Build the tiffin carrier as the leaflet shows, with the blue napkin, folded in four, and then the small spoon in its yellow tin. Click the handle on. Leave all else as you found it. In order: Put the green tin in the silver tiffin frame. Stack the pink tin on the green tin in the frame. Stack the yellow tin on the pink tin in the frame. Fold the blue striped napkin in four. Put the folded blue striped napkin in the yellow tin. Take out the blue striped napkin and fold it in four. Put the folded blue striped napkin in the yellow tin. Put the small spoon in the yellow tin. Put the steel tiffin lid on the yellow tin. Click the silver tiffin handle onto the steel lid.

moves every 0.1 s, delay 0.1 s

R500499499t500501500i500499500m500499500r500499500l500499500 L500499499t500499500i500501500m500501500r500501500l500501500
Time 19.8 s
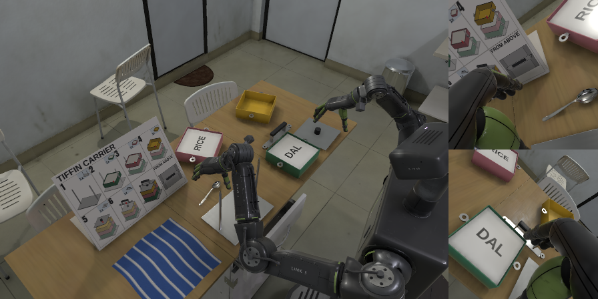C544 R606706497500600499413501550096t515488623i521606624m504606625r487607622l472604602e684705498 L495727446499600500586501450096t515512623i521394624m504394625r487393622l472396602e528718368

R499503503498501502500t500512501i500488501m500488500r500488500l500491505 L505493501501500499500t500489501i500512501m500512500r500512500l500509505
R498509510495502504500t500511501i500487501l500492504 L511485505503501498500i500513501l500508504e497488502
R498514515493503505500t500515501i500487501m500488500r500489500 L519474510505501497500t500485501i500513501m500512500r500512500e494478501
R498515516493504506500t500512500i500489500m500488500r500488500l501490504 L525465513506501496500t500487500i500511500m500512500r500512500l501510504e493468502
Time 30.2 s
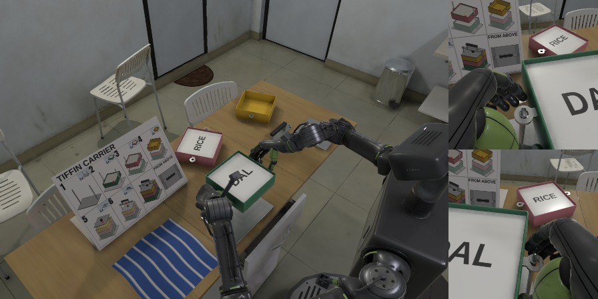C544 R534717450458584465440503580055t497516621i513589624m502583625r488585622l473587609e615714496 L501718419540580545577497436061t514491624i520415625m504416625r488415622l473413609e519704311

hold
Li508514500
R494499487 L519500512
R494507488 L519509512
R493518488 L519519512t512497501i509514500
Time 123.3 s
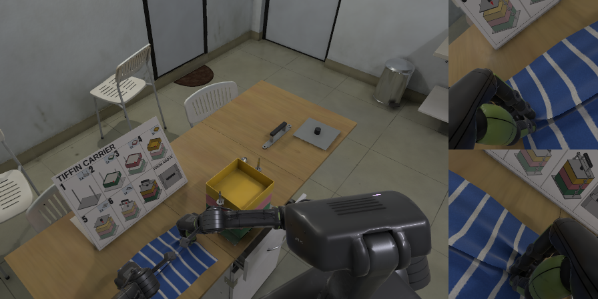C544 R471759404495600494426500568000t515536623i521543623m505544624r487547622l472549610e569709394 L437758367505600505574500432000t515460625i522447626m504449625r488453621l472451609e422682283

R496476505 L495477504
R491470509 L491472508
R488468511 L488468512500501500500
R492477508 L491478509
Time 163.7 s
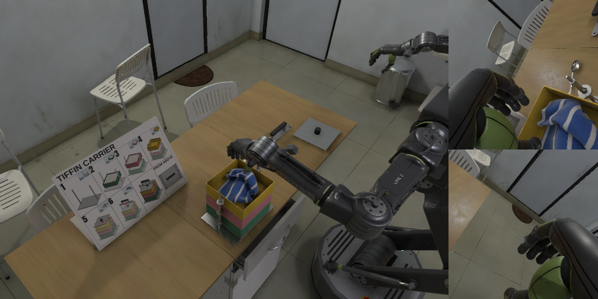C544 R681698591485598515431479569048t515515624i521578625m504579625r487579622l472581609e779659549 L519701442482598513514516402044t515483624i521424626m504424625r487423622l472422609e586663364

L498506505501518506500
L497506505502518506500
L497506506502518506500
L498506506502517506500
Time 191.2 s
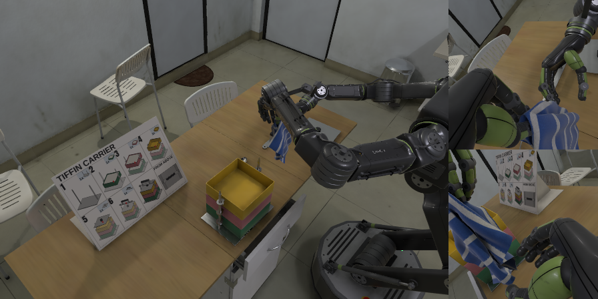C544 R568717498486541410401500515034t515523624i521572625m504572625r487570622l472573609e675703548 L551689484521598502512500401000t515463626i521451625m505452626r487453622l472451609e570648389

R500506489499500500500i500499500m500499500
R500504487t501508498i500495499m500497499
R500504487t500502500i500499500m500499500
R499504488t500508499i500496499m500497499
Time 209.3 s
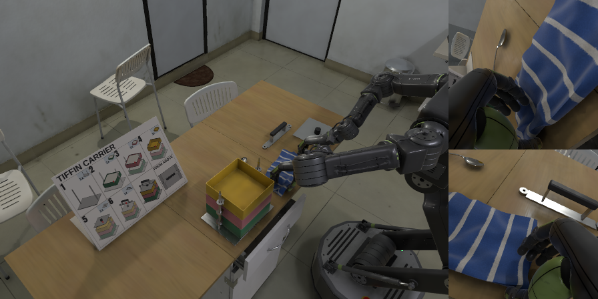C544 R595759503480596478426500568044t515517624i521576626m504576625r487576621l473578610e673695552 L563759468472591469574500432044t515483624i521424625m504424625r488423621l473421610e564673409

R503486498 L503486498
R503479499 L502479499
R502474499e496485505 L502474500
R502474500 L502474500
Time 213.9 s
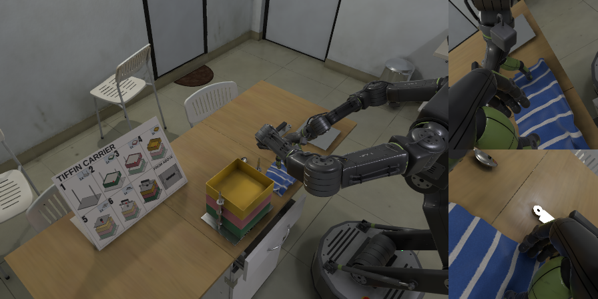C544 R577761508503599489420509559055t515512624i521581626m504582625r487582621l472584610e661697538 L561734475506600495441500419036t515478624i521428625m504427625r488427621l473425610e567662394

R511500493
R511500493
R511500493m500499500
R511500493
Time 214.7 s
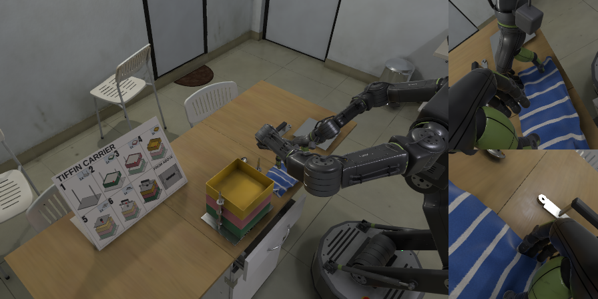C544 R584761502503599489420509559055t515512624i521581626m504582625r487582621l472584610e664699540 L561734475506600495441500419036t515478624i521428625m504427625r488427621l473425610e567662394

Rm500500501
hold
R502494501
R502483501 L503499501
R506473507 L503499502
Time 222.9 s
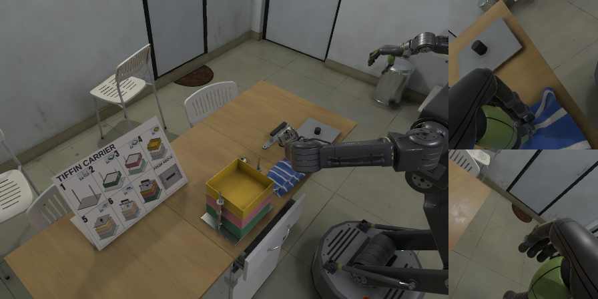C544 R680699591486598515431479569055t515512624i521581626m504582625r487582621l472584610e779661551 L588760502505600495432500427000t514464624i520452625m504451624r488453622l473451609e564675424

L502481507
L502477508
L504473510e499484507
L504471512
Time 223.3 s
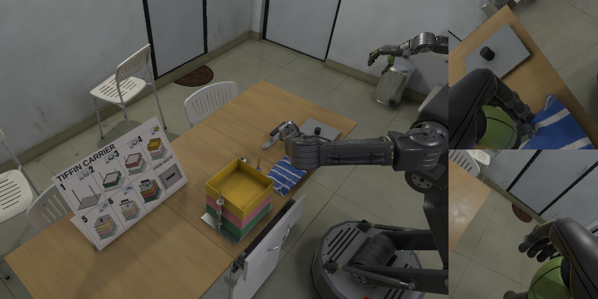C544 R680699591486598515431479569055t515512624i521581626m504582625r487582621l472584610e779661550 L589753505505600495432500427000t514464624i520451625m504451624r488453622l473451609e563671426

L503474512
L503479509
L502487504
hold
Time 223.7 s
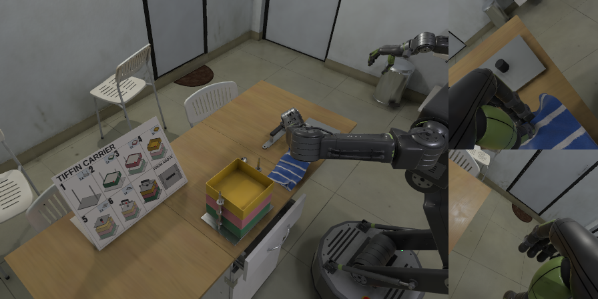C544 R680699591486598515431480569055t515512624i521581626m504582625r487582621l472584610e779660550 L590743510505600495432500427000t514464624i520451625m504451624r488453622l473451609e563666428

hold
hold
hold
hold
L493501490
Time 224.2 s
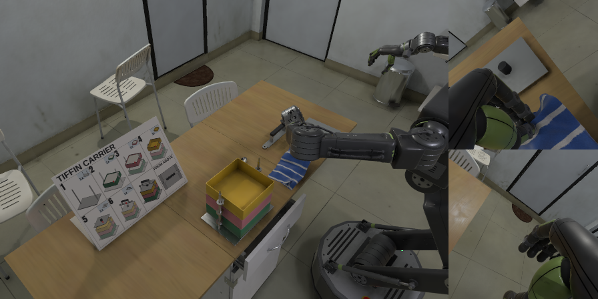C544 R680699591486598515431479569055t515512624i521581626m504582625r487582621l472584610e779660550 L590742510505600495432500427000t514464624i520451625m504451624r488453622l473451609e563666428

L486502482
L481503476e499502478
L480504474e499499479
L481507474e500501480
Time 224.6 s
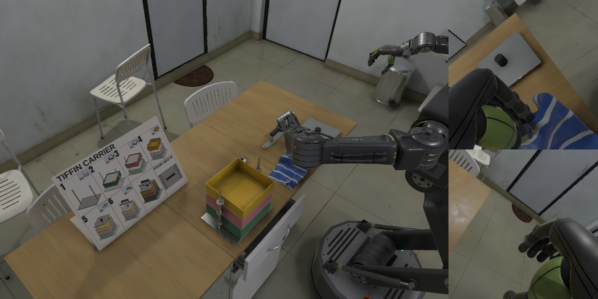C544 R680699591486598515431479569055t515512624i521581626m504582625r487582621l472584610e779661550 L583744501505600496432500427000t514464624i520451625m504451624r488453622l473451609e563667419

L483510475
L484511477
L485515477500499500500
L486514480500497500500
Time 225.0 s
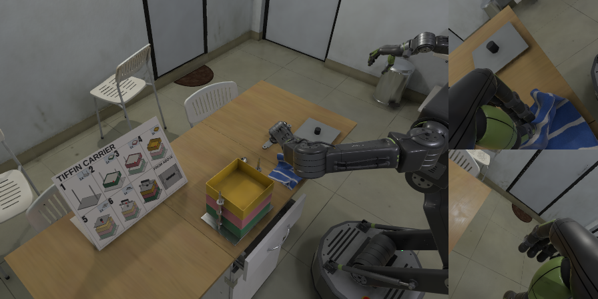C544 R680699591486598515431480569055t515512624i521581626m504582625r487582621l472584610e779661550 L576749492505600495432500427000t514464624i520451625m504451624r488453622l473451609e564670411

L488513482500496500500
L490513484500496501500
L492513486500497501500
L494512489500498500500
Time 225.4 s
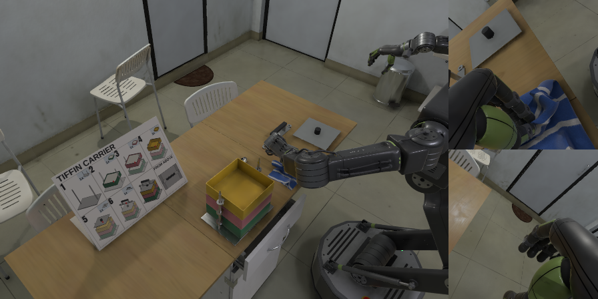C544 R680699590486598515431479569055t515512624i521581626m504582625r487582621l472584610e779661550 L571756485505600496436500423000t514464624i520451625m504451624r488453622l473451609e565672406

L495510492
L497506495
L499501497
hold
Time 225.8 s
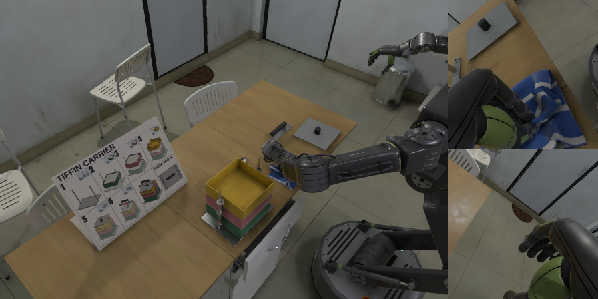C544 R680699590486598515431479569055t515512624i521581626m504582625r487582621l472584610e779661551 L570758483506600496437500423000t514464624i520451625m504451624r488453622l473451609e565674405

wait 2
Lt503483494i500510496m501502499r500499500l499499501
Lt502493497i500500499m500495500r499492501l498493501
Lt501505500i500487501m500486501r500486501l499484501
Lt500510500i500482501m500486500r500484500l500482500
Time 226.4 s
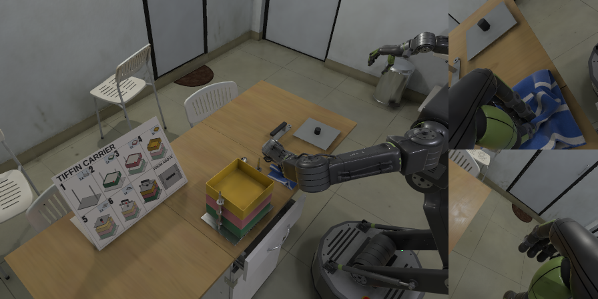C544 R680699590486598515431479569055t515512624i521581626m504582625r487582621l472584610e779661551 L570758483505600496437500423001t515463623i521449625m504446624r487446622l471444610e565674405

Lt500513501i500481500m500485501r501490499
Lt500507501i500490500m500492501r500492499l501493499
Li500497500m500496501r500495500
Li500501500
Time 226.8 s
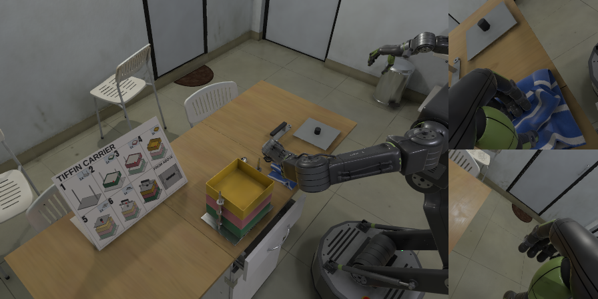C544 R680699590486598515431479569055t515512624i521581626m504582625r487582621l472584610e779661551 L570758483505600496437500423028t515474625i521431626m504432626r488434621l472431609e565674405

L500496499t500509500i500492500m500491500r500489500l500490500
L499490498t500511500i500490500m500490500r500488500
L498484497500498500500l500491500e500489494
L498480497500496500500r500496500
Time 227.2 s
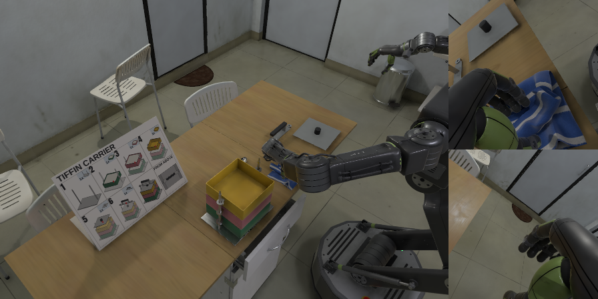C544 R680699591486598515431479569055t515512624i521581626m504582625r487582621l472584610e779660551 L569755482505600496437500422045t515483625i521423626m504423626r488422622l472421609e565672404

L499478498500492500500
L500475499500487500500
L502476500500484500500
L502483500500483500500
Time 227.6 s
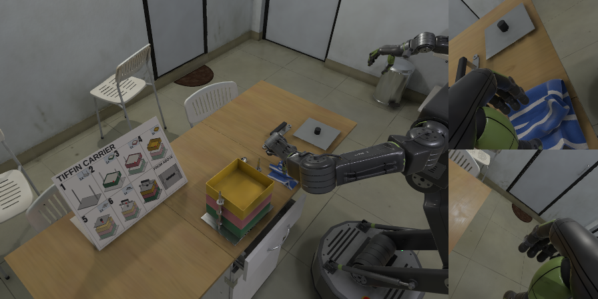C544 R680699590486598515431479569055t515512624i521581626m504582625r487582621l472584610e779660550 L569745482506600497452500412048t515485625i521422626m504422626r488421622l472419609e566666397

L501491500500482500500
L500496501500482500500
L501498501500482500500e501492494
L501499501500482500500
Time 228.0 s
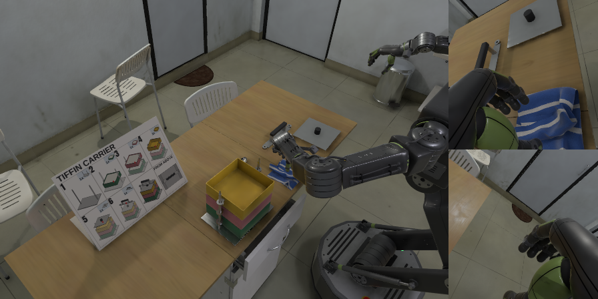C544 R680699590486598515431479569055t515512624i521581626m504582625r487582621l472584610e779660550 L570743483507600498476500403048t515485625i521422626m504422626r488421622l472419609e567663393

L501499501500482500500
L502500501500482500500
L502499501500482500500e501501495
L502499501500482500500
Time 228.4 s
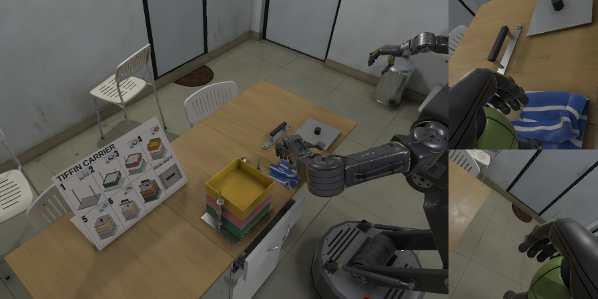C544 R680699590486598515431479569055t515512624i521581626m504582625r487582621l472584610e779660550 L570743483507600500503500400048t515485625i521422626m504422626r488421622l472419609e568662391

R500499499 L501499501500482500500
L501499501500482500500
L501499501500482500500
L501500501500482500500
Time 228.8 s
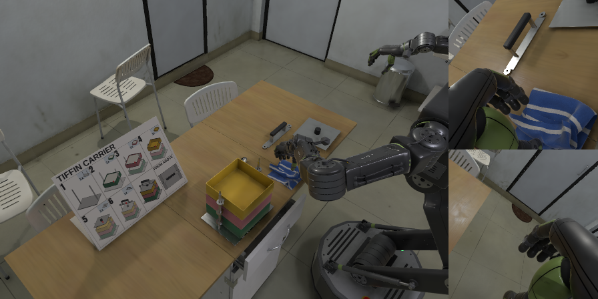C544 R680699590486598515431479569055t515512624i521581626m504582625r487582621l472584610e779660551 L571743484507600502529500404048t515485625i521422626m504422626r488421622l472419609e569664390

L501499501500482500500
L501499501500482500500
L501499501500482500500
L501499502500482500500
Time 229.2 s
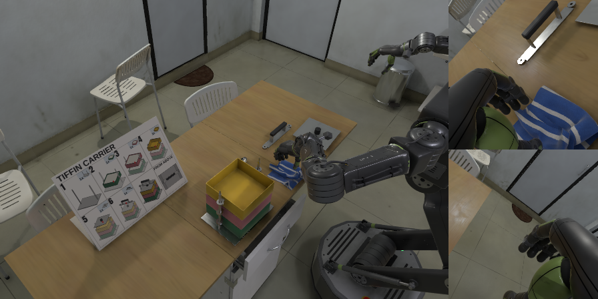C544 R680699590486598515431479569055t515512624i521581626m504582625r487582621l472584610e779660551 L571743485506600504553500415048t515485625i521422626m504422626r488421622l472419609e568667391

L502499502500482500500
L502500501500482500500
L501499501500484500500
L501499501500488500500
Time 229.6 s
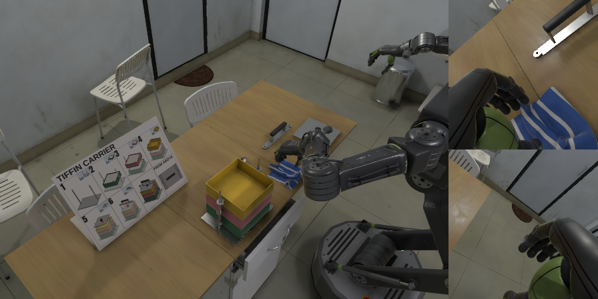C544 R680699590486598515431479569055t515512624i521581626m504582625r487582621l472584610e779660551 L571743486505600505573500432048t515485625i521422626m504422626r488421622l472419609e567670396

L501499500500492501500e497498509
hold
L500499500500499500500
hold
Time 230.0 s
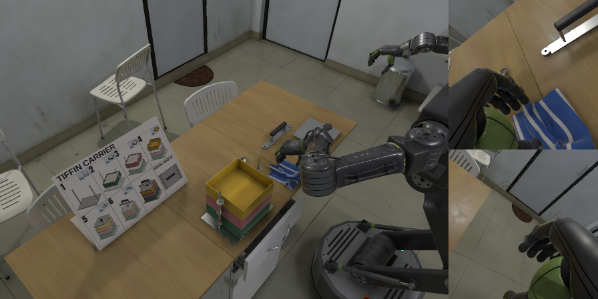C544 R680699590486598515431479569055t515512624i521581626m504582625r487582621l472584610e779660551 L571743486504600506578500437048t515485625i521422626m504422626r488421622l472419609e566669398

hold
L507507505501500499500
L513514511503500497500
L518519516504500496500
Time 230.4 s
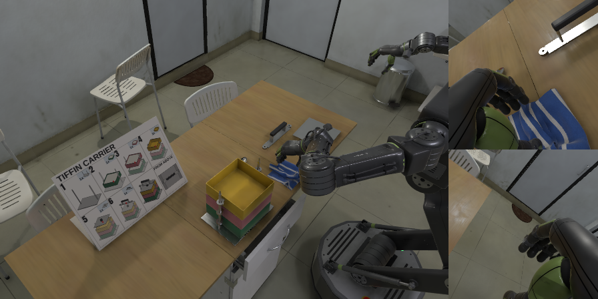C544 R680699590486598515431479569055t515512624i521581626m504582625r487582621l472584610e779660551 L574746489506600507578500438048t515485625i521422626m504422626r488421622l472419609e565671401

L518521517505500497500
L514521512504500497500
L508520505503500498500
L501517498502500499500
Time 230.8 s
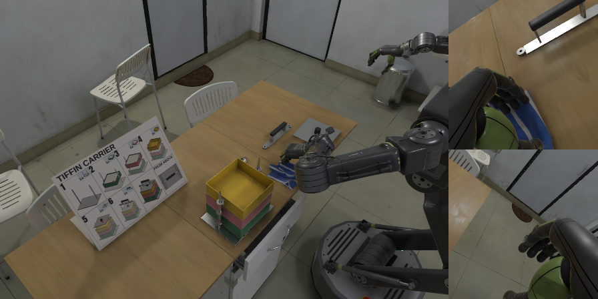C544 R680699591486598515431479569055t515512624i521581626m504582625r487582621l472584610e779660551 L580755494511599513578500438048t515485625i521422626m504422626r488421622l472419609e565678407

L496514493
L492508490
L491503488
L491500488
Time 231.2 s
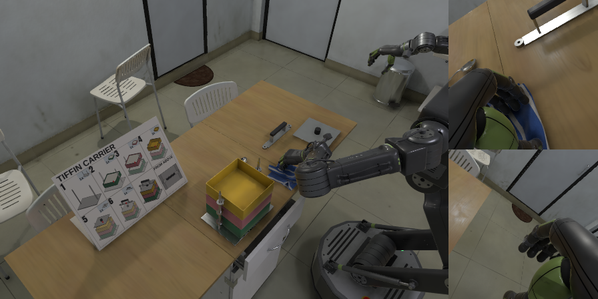C544 R680699590486598515431479569055t515512624i521581626m504582625r487582621l472584610e779660551 L577759491511598514578500437048t515485625i521422626m504422626r488421622l472419609e566679404

L492499488
L492500489
L492500489
Le500495495
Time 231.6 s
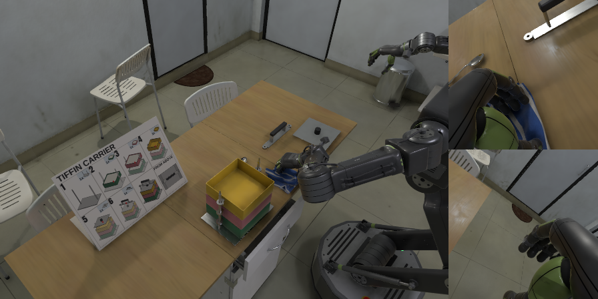C544 R680699590486598515431479569055t515512624i521581626m504582625r487582621l472584610e779660551 L574759487511598514578500437048t515485625i521422626m504422626r488421622l472419609e567678398

L498499497
hold
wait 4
L501500500
hold
